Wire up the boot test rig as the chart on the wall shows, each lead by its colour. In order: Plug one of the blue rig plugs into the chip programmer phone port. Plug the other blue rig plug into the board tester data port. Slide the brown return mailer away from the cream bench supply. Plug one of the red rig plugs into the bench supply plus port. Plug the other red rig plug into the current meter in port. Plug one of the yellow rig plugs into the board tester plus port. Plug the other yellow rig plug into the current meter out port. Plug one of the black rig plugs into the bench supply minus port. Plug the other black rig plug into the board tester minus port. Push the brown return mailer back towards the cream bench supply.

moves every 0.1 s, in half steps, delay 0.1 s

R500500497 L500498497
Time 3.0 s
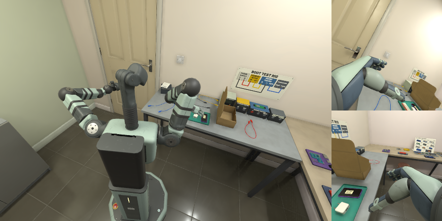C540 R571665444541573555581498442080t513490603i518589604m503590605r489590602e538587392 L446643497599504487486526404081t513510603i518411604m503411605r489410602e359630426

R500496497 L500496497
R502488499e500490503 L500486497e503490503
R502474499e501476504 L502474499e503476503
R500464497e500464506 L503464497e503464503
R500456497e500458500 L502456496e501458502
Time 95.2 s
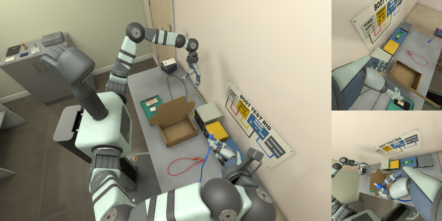C553 R528613302443516581564570531003t513527604i514547605m506538554r491536548e468603250 L522665417443567453419443516081t513510603i518411604m503411605r489410602e458595437

hold
hold
hold
hold
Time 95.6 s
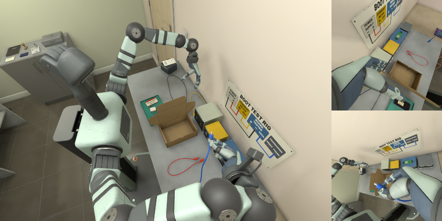C553 R528613302443516581564570531003t513527604i514547605m506538554r491536548e468603250 L522665417443567453419443516081t513510603i518411604m503411605r489410602e458595437

hold
hold
R498498504
R498498508
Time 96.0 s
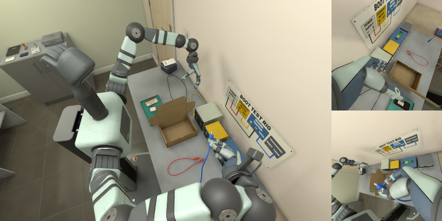C553 R528613302443516581564570531003t513527604i514547605m506538554r491536548e469603250 L522665417443567453419443516081t513510603i518411604m503411605r489410602e458595437

R500498512
R500498514500502498500
R502500514
R502500514
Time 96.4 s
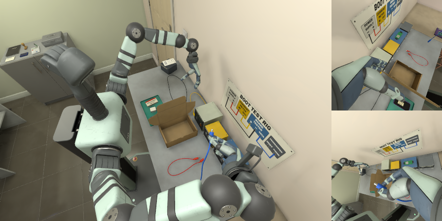C553 R529613305444516581565570531003t513527604i514547605m506538554r491536548e469604250 L522665417443567453419443516081t513510603i518411604m503411605r489410602e458595437

R502500514
R500500514t503508498i501493498
R498504516498500500500
R494514520494498500500
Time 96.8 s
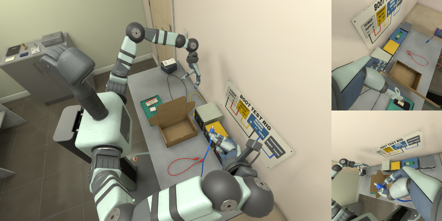C553 R530613308444517581565570530003t514527604i514547606m506538554r491536548e471604251 L522665417443567453419443516081t513510603i518411604m503411605r489410602e458595437

R490534528490492500500
R485554532484488502500
R487570532480488504500
R494578524480490504500
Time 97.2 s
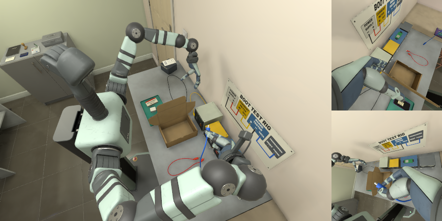C553 R528624313438524575562574527003t514527604i514548606m506538554r491536548e473604253 L522665417443567453419443516081t513510603i518411604m503411605r489410602e458595437

R502576508482498500500
R512574490484506496500
R520570474486516492500
R529570464486524490500
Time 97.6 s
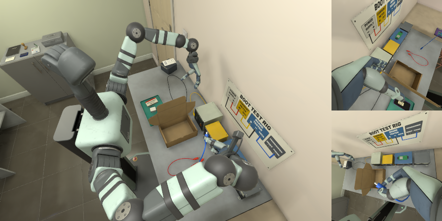C553 R531640313441534573564575516003t514527604i514548606m506538554r491536548e474607252 L522665417443567453419443516081t513510603i518411604m503411605r489410602e458595437

R535568459486528490500
R539566459486532490500
R539566461484532490500
R539566461482534490500
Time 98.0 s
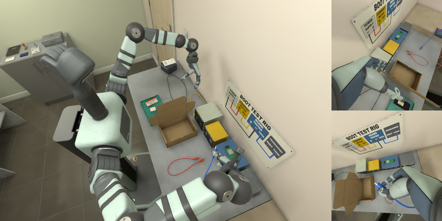C553 R539655304460545580570571494003t514527605i514548606m506538554r491536548e473612246 L522665417443567453419443516081t513510603i518411604m503411605r489410602e458595437

R533570461482534490500
R521576458482534490500t500508498i501492497
R505590454480534488500
R491600452480534488500
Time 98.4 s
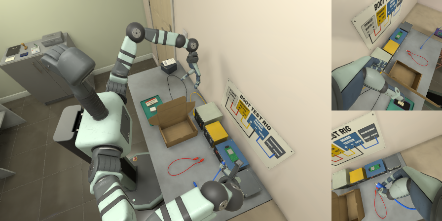C553 R545672295484558580570563468003t514527605i513547605m506538554r491536548e470618240 L522665417443567453419443516081t513510603i518411604m503411605r489410602e458595437

R477608452478534486500e475552458
R473614452478534486500
R479618456476534486500
R491616464476534488500
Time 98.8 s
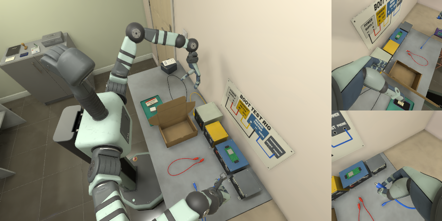C553 R541696285508570571565550443003t514527605i513547605m506538554r491536548e466628232 L522664417443567453419443516081t513510603i518411604m503411605r489410602e458596437

R508618472474534490500
R528618478474534494500
R542618485476532496500
R548618489476532496500
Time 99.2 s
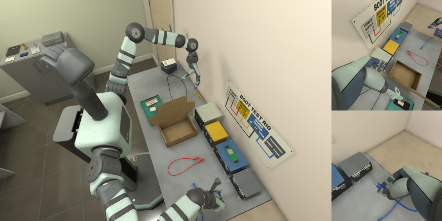C553 R547722280526581553551535421003t514527605i513547605m506538554r491536548e479633240 L522665417443567453419443516081t513510603i518411604m503411605r489410602e458596437

R548608491478530496500e589558585
R546594495482526498500
R540572499486520500500
R534550505490512500500
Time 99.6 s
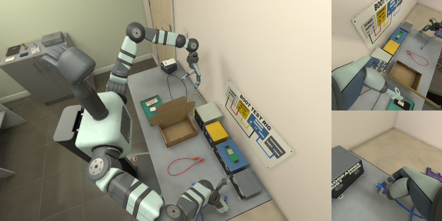C553 R557742277535586535535523409003t514527605i513547605m506538554r491536548e494645257 L522665417443567453419443516081t513510603i518411604m503411605r489410602e458595437

R522526506496506500500
R512510504
hold
R500498500
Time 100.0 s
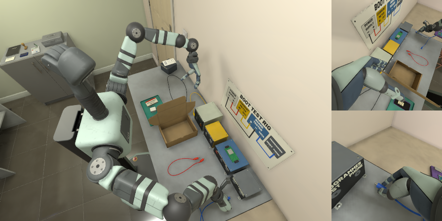C553 R561746278536587533533521408003t514527605i513547605m506538554r491536548e497648262 L522665417443567453419443516081t513510603i518411604m503411605r489410602e458595437

hold
hold
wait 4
R496498498
hold
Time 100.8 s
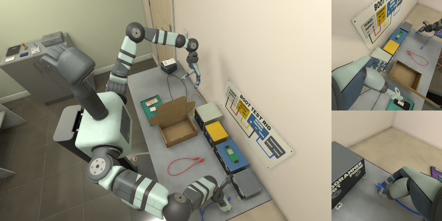C553 R561746278536587533533521408003t514527605i513547605m506538554r491536548e497648262 L522665417443567453419443516081t513510603i518411604m503411605r489410602e458595437

hold
R498498500
R500498500
R510498504t500509497
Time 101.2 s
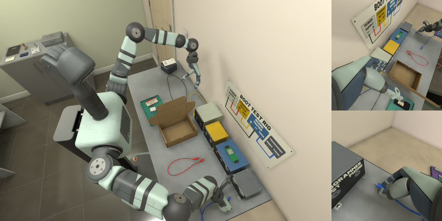C553 R561746278536587533533521408003t514527605i513547605m506538554r491536548e497648262 L522665417443567453419443516081t513510603i518411604m503411605r489410602e458595437

R522498510
R536498515500498498500
R542498517
R534500515
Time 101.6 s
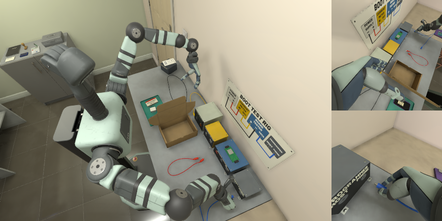C553 R568746280537587533534521408003t513527604i513548605m506538554r491536548e499650267 L522665417443567453419443516081t513510603i518411604m503411605r489410602e458595437

R520500508
R508498502
hold
hold
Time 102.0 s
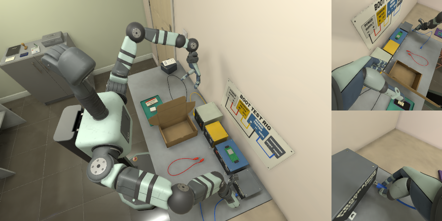C553 R571746282537587533534521408003t513527604i513548605m506538554r491536548e500651270 L522665417443567453419443516081t513510603i518411604m503411605r489410602e458595437

hold
R498498500
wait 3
R500498500500502498500
R504500502500504498500
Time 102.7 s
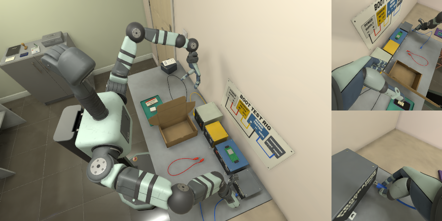C553 R571746282537587533534521408003t513527604i513548605m506538554r491536548e500651270 L522665417443567453419443516081t513510603i518411604m503411605r489410602e458595437

R506500504502506498500
R508500506
R508498504500502498500
R506496504
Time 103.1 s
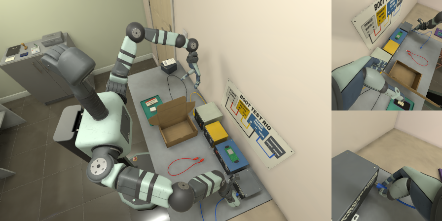C553 R573746283539586533531521407003t513527604i513548605m506538554r491536548e501653272 L522665417443567453419443516081t513510603i518411604m503411605r489410602e458595437

R506498504
R506498504
R506498506
hold
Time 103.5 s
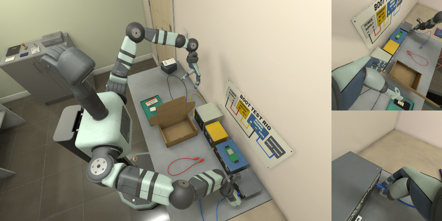C553 R574746283539586532531521407002t512528604i513548605m506538554r491536548e501654274 L522664417443567453419443516081t513510603i518411604m503411605r489410602e458595437

hold
hold
hold
Rt503510497i502488496
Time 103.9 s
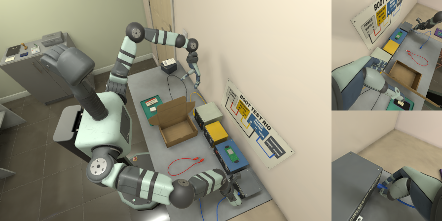C553 R575746283539586532531521407002t512528604i513548606m506538554r491536548e501654274 L522665417443567453419443516081t513510603i518411604m503411605r489410602e458595437

R504498506t504516495i503483493
R508498508t504517494i503482492
R510496510m500500499
R510496512
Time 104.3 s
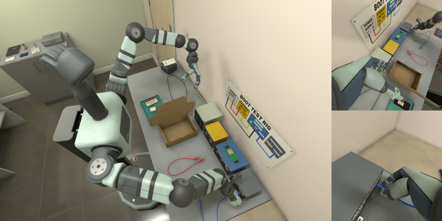C553 R575746283539586532530520407000t511529604i518547606m506538554r491536548e502654275 L522664417443567453419443516081t513510603i518411604m503411605r489410602e458595437

R512496516t506515495i499482492r500500499
R510498516i498482491
R508498516t509515495
Ri503483493
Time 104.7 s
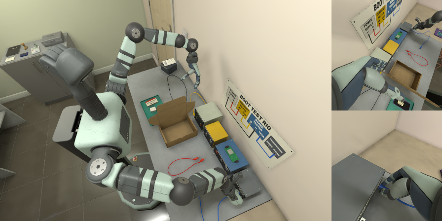C553 R577746284539586531530520407000t512530604i513547605m506538553r491536547e502655276 L521664417443567453419443516081t513510603i518411604m503411605r489410602e458596437

hold
hold
Rt504515494i504482492
R508502512t503514495i504481492
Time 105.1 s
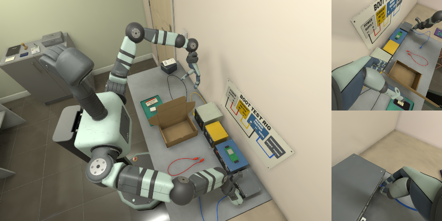C553 R577745284540586532530520407000t516533603i513546605m506538553r491536547e502654276 L521664417443567453419443516081t513510603i518411604m503411605r489410602e458596437

R508504516t500505498i502487495m500500501r500500501
R510504518t500499500i501494498m500500502r500499502
R512506522m500499503r500499503
R514506522
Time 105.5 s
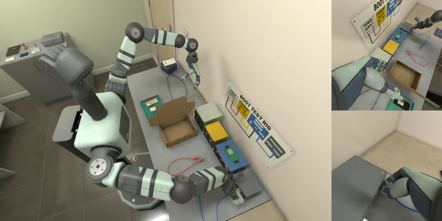C553 R578745284539587531530520407000t513533603i514545605m506537555r491535548e502655278 L521664417443568453419443516081t513510603i518411604m503411605r489410602e458596437

R516506526t500501500i501495498m500499503r500499503
R502502502500500500500
hold
Rm500500501
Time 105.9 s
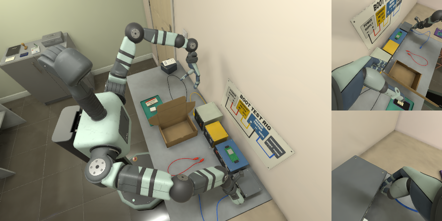C553 R578745284539587530530519406000t513532603i514544604m506536557r491534551e502655278 L522665417443567453419443516081t513510603i518411604m503411605r489410602e459596437

hold
hold
hold
R500500500500500500500
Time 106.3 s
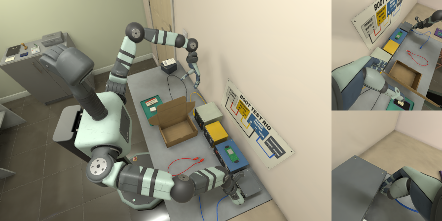C553 R578745284539587530530519406000t513532603i514545604m506536558r491534551e502655278 L521664417443567453419443516081t513510603i518411604m503411605r489410602e458596437

hold
hold
hold
hold
R498498498
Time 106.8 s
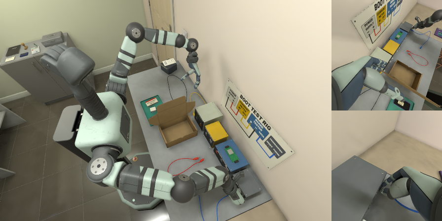C553 R578745284539587530529519406000t513532603i514544604m506536558r491534551e502655278 L522665417443567453419443516081t513510603i518411604m503411605r489410602e458595437

Rt501504499i501495498
Rt501505499i501494498
R498500500t500503499i500497499m500500499
R498498500t500502499
Rm500501500
Rm500500501
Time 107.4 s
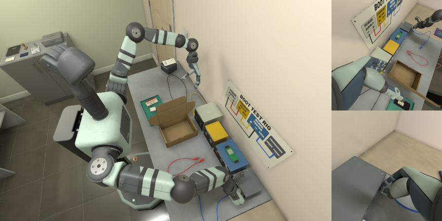C553 R578744284539587530529519406000t513532603i514543604m506537557r491534551e502654277 L522665417443567453419443516081t513510603i518411604m503411605r489410602e458595437

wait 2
Rt500501500i500499500r500500501
Rt500496501i499505501m500500502r500500502
Rt500491501i499512501m499500504r500499503
Rt500489501i499514501r500499503
Rt500490501i499511501m500500502
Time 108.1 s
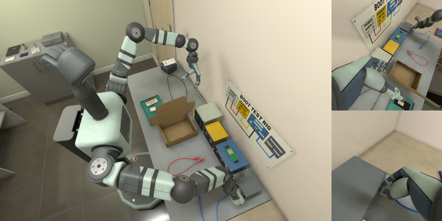C553 R578745284539587530529519406006t512526604i513552605m505536561r491534554e502654277 L522665417443567453419443516081t513510603i518411604m503411605r489410602e458595437

Rt500492501m500500501
hold
hold
hold
